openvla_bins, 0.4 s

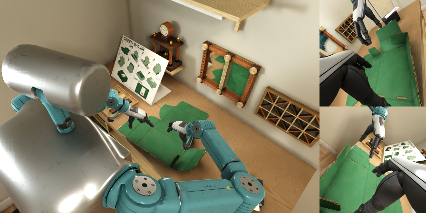R 83 149 1030, -6 63 77, -61 -63 47, 96, tips 15 -10 123, 21 105 125, 4 105 125. L -93 100 1112, 14 69 72, -99 7 12, 68, tips 15 10 123, 15 -104 124, 6 -43 75. Base. Camera 1000, 0 -69 -73

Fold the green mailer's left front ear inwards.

116 126 146 125 131 128 155 128 142 128 128 114 128 128 114 129 112 141 128 130 127 118 107 128 116 117 128 137 128 128 128 128 128 128 128
